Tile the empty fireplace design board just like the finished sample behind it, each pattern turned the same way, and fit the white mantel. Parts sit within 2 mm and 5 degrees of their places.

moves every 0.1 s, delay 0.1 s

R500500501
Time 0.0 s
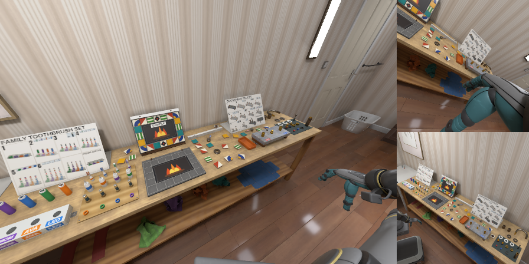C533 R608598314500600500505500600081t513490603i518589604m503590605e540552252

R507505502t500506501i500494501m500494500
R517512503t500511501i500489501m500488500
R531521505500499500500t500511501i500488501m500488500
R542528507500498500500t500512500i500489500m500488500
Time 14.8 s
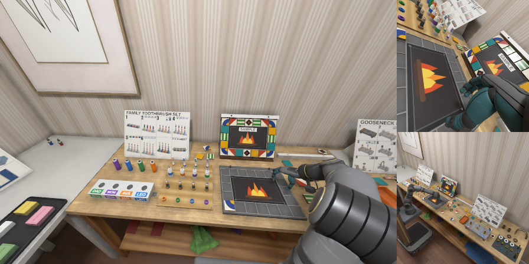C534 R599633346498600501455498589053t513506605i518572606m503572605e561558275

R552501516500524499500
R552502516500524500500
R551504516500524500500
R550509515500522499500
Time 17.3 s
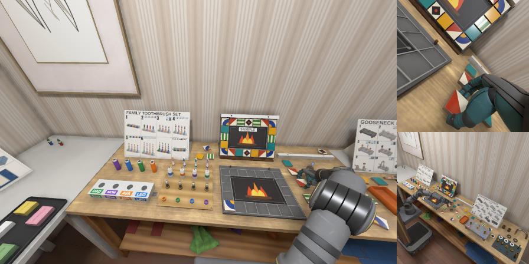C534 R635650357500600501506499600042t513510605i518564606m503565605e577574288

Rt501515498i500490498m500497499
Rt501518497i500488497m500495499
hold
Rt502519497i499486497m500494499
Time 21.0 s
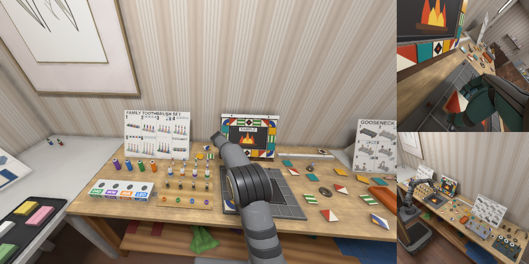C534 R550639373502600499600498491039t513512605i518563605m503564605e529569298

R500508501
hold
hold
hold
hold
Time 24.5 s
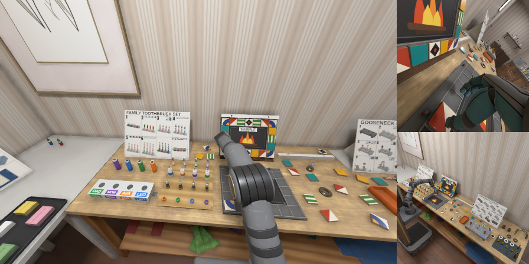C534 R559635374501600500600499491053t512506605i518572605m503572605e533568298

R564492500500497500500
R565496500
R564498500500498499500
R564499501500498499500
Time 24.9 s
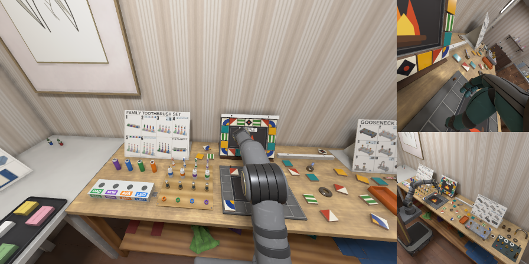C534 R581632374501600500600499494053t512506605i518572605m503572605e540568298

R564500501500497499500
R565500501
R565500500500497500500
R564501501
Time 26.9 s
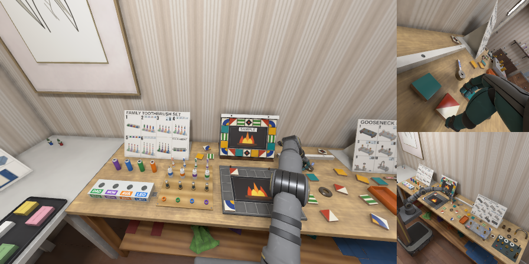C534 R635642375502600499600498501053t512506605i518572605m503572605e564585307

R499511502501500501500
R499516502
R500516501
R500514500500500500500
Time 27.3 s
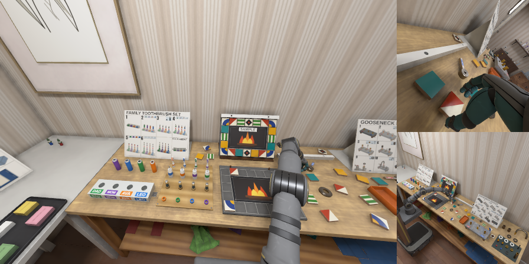C534 R634646375501600500600499501053t512506605i518572605m503572605e564586308

R500510500t500503500i500498500m500497500
R500506500t500508500i500495500m500495500
R500503500t500510500
Rt500504500i500495500m500495500
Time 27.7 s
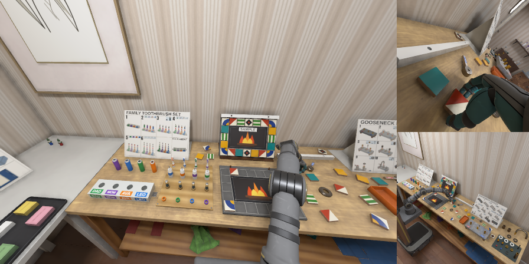C534 R634649375501600500600499501044t513512605i518568605m503568605e564587308

Rt500504500i500495500m500495500
Rt500502500i500498500m500499500
Rt501510498i500495499m500498499
Rt501517497i500491499m500496499
R500498500t501519496i499490498m500495499
R500488500t501518496i499488498m501493499
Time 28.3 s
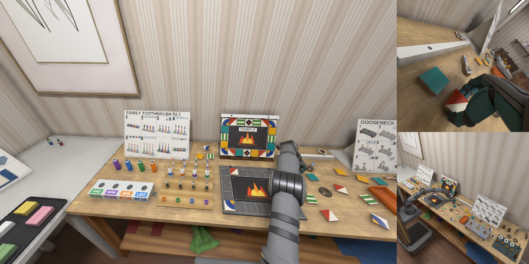C534 R634649375501600500600499501039t513514604i518566605m503567605e564587308

R498476500
R486468498500501500500
R471466496500502500500
R455474494500503500500
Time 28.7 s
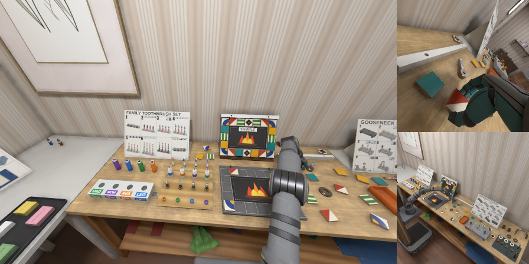C534 R632642375501600500600499500039t513515604i517566605m504566605e563585307

R446484493500503500500
R442494492499503500500
R441499492499503500500
R446504492499503500500
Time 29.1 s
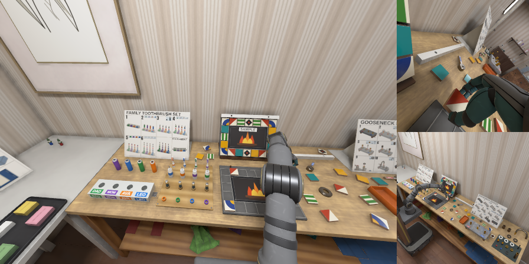C534 R611636372502600500600498496039t513515604i517566605m504566605e549572302

R454509494500503500500
R468513495
R481515497
R492511499
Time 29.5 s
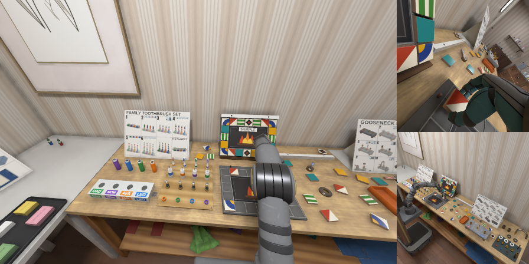C534 R598640370502600500600498494039t513515604i517566605m504566605e543569300

hold
hold
hold
R500504499499500501500e504501501
R499508499498500501500e504502502
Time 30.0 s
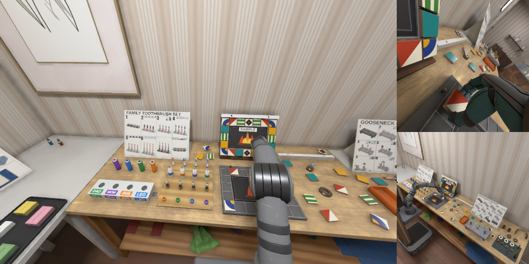C534 R597642370502600500600498494039t513515604i517566605m504566605e543569300

R499510499
R500510500
R501507500
R501506500
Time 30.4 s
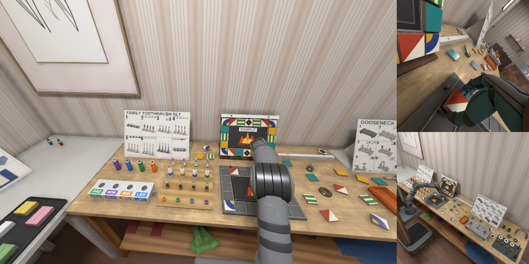C534 R596645370501600498600499494039t513515604i517566605m504566605e544570301

hold
R500503499t501513498i500491499m500494499
Rt500505500i500497500m500498500
R500502500t500499500i500501500m500501500
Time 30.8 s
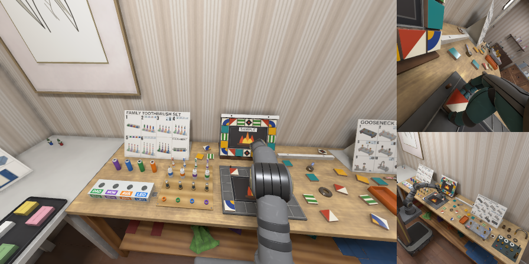C534 R597647370501600498600499494039t513514604i518566605m504566605e544571302

Rt500499500i500501500
Rt500499500i500502500m500502500
Rt500498500i500502500m500503500
Rt500494500i500506500m500506500
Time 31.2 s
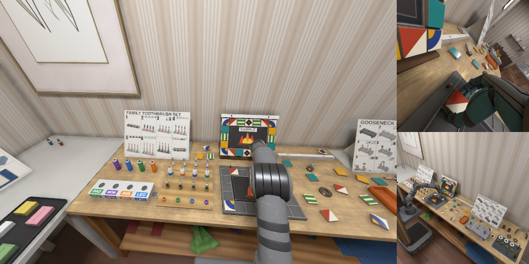C534 R597647370501600498600499494044t512512605i518568605m504569606e544571302

Ri500505500m500504500
Ri500502500m500502500
R501492499
R503478499
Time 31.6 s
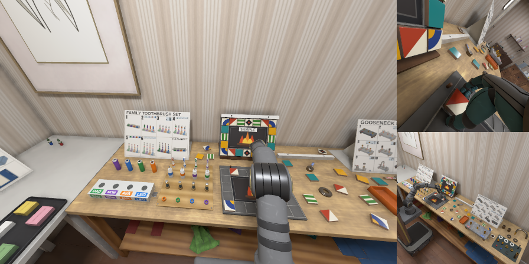C534 R597647370501600498600499494053t512507605i518572605m504572606e544571302

R514467494500497500500
R530463488500493500500
R546469480500488500500
R556479476500485500500
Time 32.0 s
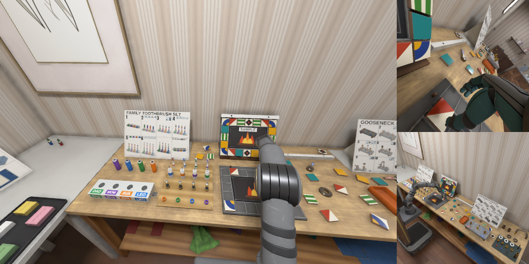C534 R605635366501600498600499501053t512507605i518572605m504572606e547566296

R561488474500483500500
R563494473500482500500
R563497471501482499500
R563499469501482499500
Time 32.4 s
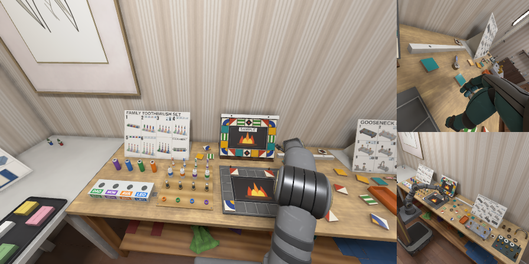C534 R624632358501600498598499519053t512507605i518572605m504572606e553563291

R561500466501482499500
R560500463500482500500
R558499461500482500500
R556499459500482500500
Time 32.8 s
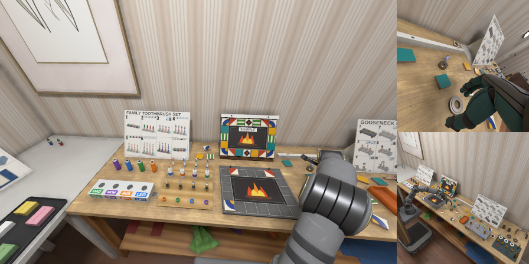C534 R648632345501600500591499542053t512507605i518572605m504572606e567564283

R554499456501482500500
R553500454501482500500
R552501452501482499500
R551503451500481499500
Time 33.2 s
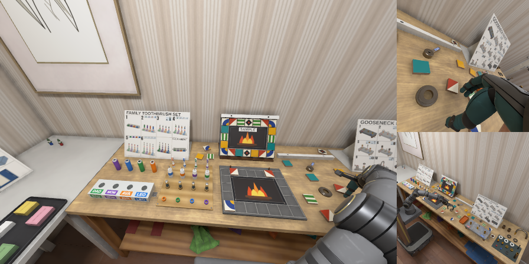C534 R664632332501600501581499559053t512507605i518572605m504572606e577566275

R548507453500483499500
R543514457500486500500
R534520467500490500500
R521523479
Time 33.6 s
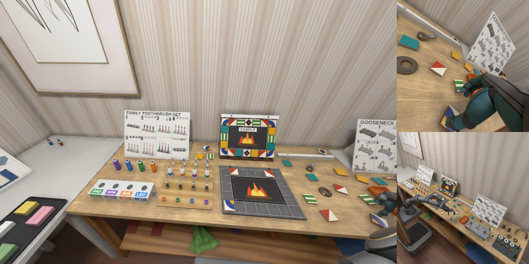C534 R682637314501600501567499574053t512507605i518572605m504572606e594580264

R510520490
R503511497
R501505499
hold
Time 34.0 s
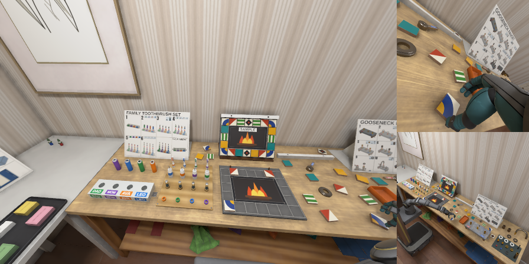C534 R685642312501600501565498576053t512507605i518572605m504572606e596583263

hold
hold
R499505502500499500500
R499511503
R500516503
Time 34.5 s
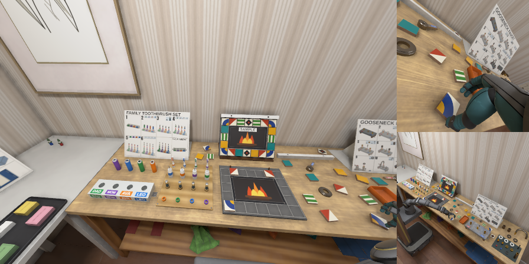C534 R685643312501600501565498576053t512507605i518572605m504572606e597584263

R500517502
R500514501
R500510501t500503500i500498500m500497500
R500506500t500505500i500495500m500495500
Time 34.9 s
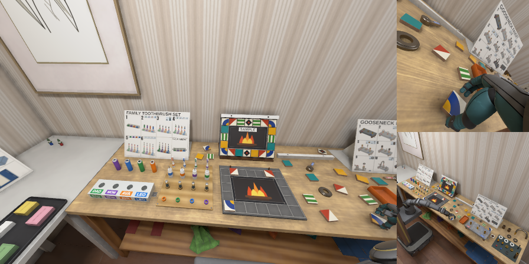C534 R685648312501600501565498576053t512507605i518572605m504572606e597585263

R500504500m500495500
Rt500505500i500495500m500495500
Rt500504500i500495500m500495500
R499500501t500504500i500495500m500495500
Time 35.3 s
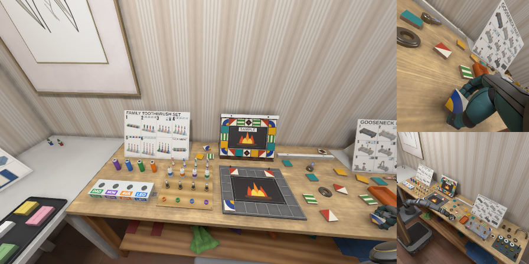C534 R685650312501600501565498576043t512511605i518567605m504567606e598586263

Ri500498500m500499500
Rt501511499i500495499m500498499
Rt501518497i500491498m500496498
Rt501518496i500490498m500495498
R500492500t501519496i499488498m500492498
R499479501
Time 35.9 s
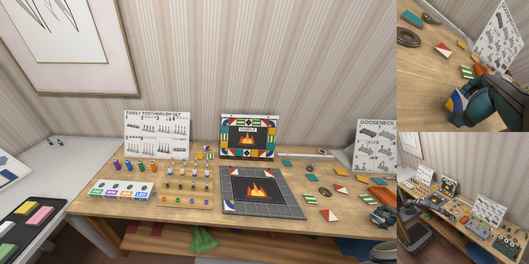C534 R685650312501600501565498576039t512514604i518565605m504566605e598586263

R493466505500502500500
R482458514500506500500
R468461524500512500500
R457471532500517500500
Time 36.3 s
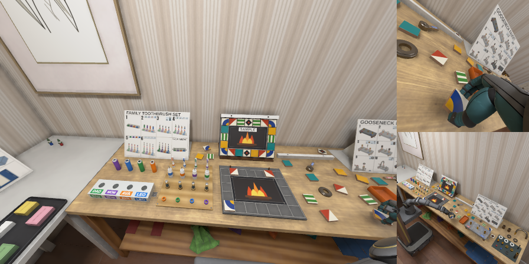C534 R681639315501600501568498573039t512514604i517565605m503565605e591577265

R449483536500520500500
R445492537500521500500
R442496534500521500500
R440498528500521500500
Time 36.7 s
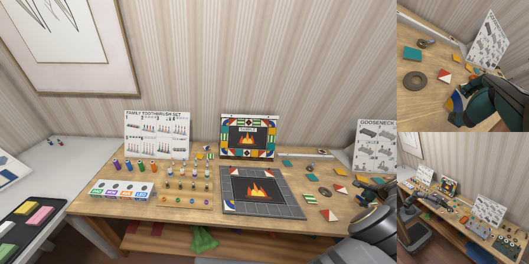C534 R663633327502600501583498555039t512514604i517565605m503565605e575564274

R437499519500521500500e450479511
R435499510501521500500
R434499500500521500500
R435500491500522501500
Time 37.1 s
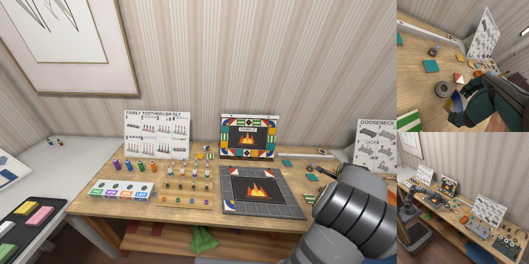C534 R641633333502600501595498533039t512514604i517565605m503565605e557557275

R436501483500522501500
R437503478500522501500
R441508477499520500500
R448515478499517500500
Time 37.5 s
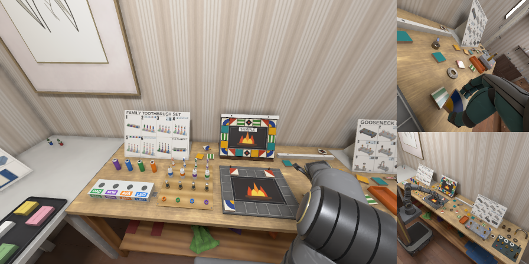C534 R619633327502600501600498507039t512514604i517565605m503565605e547552266

R461520483499512500500
R475523490499507501500
R488519496
R496512499
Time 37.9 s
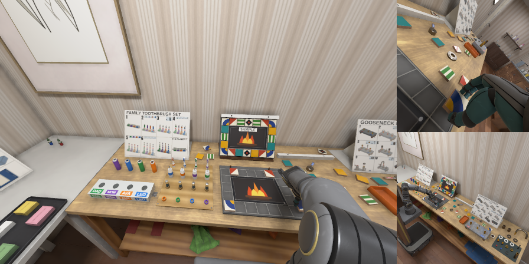C534 R606640321502600501600498493039t512514604i517565605m503565605e545552264

hold
hold
hold
hold
hold
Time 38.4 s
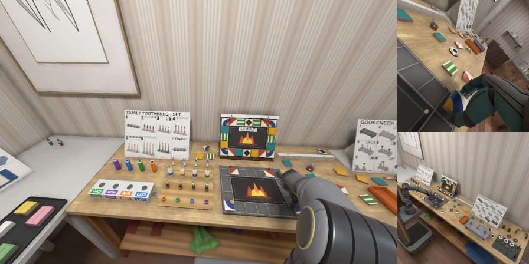C534 R605642321502600500600498493039t512514604i517565605m503565605e545552264

R500500501
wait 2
R500504501
R500507501500499500500
R500510501
R500510500
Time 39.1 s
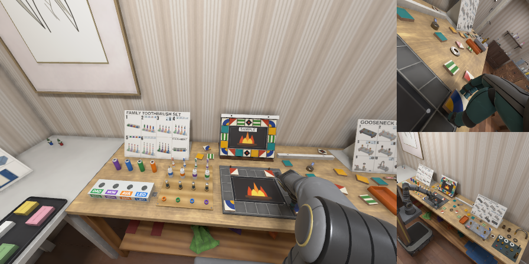C534 R605644322502600500600498494039t512514604i517565605m503565605e546552266

R501508500
R501506500
R501504500
R500503500t500514498i500491499m500495499
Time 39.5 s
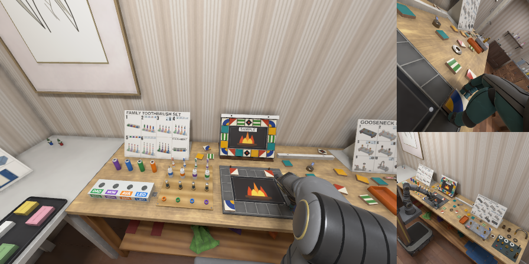C534 R606646321502600500600498494039t512514604i517565605m503565605e546552267

R500502500t500505500i500497500m500498500
R500502501t500499500i500501500m500501500
Rt500499500i500501500m500501500
Rt500499500i500502500m500502500
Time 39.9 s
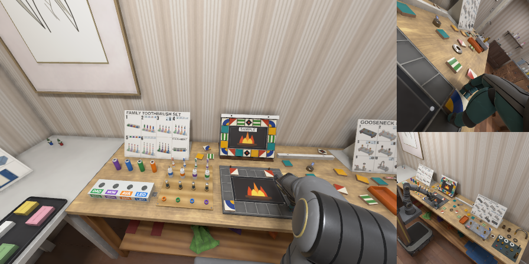C534 R605647322502600500600498494043t512511605i517567605m503567605e546552268

Rt500498500i500502500m500503500
Rt501495500i500506500m500506500
R500500500t501494500i500505500m500504500
Rt501496500m500503500
R500494500t500499500
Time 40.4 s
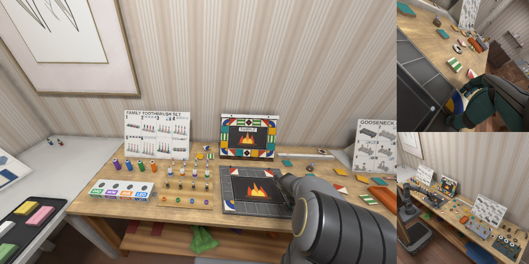C534 R605647322502600500600498494052t513507605i517571605m503571605e546552268

R501483501500498500500
R502474503500493500500
R503472505500487500500
R505475507500482500500
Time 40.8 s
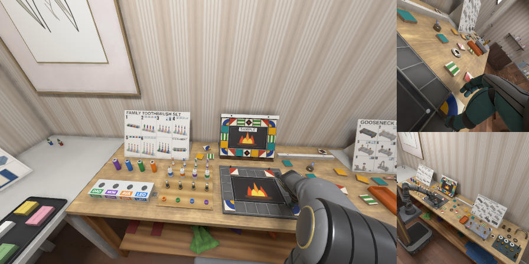C534 R606640322502600500600498501053t513506605i517572605m503572605e545552262

R507480510500479500500
R508484513500478500500
R509488515500477500500
R510492517500477500500
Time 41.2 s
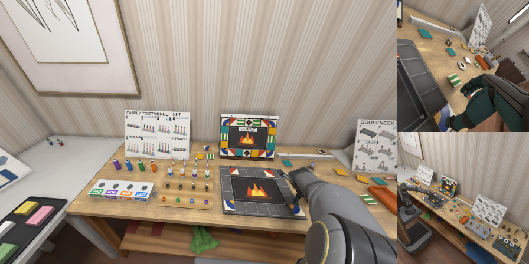C534 R608634326501600500596499527053t513506605i517572605m503572605e545551258

R512494518500477500500
R512497518500477500500
R513498518500477499500
R513499518500478499500
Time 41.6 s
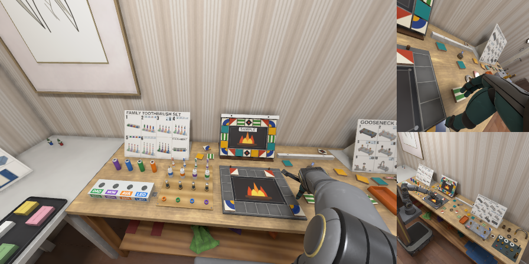C534 R612633332501600501587499550053t513506605i517572605m503572605e546551261

R514499517500478499500
R515499516500477500500
R517500514500477500500
R518500512500477500500
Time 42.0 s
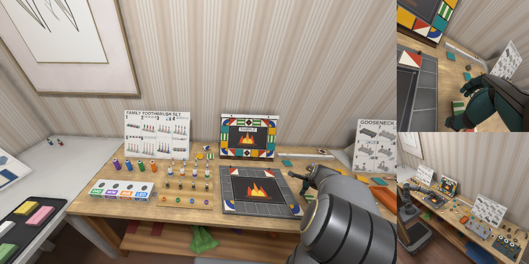C534 R617632338501600500568499573053t513506605i517572605m503572605e550553268

R519500508500477500500
R520500502501477500500
R520501496501477500500
R518503492501477500500
